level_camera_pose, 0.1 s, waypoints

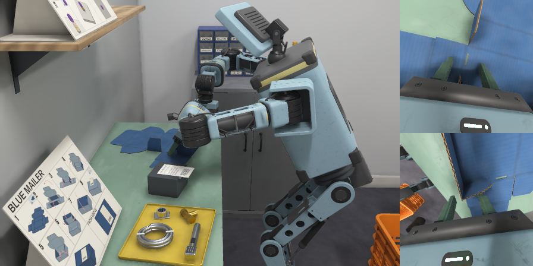R 22 696 1819, 0 100 2, -96 -1 29, 50. L -117 733 1637, -50 85 15, 29 0 96, 60. Base. Camera 751, 0 37 93, 100 0 0
R506674705500600502404499529050 L471683659450585515529500596060 B500500500

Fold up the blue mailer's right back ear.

R501667712500600502417499555010 L471686660451586515529500596060
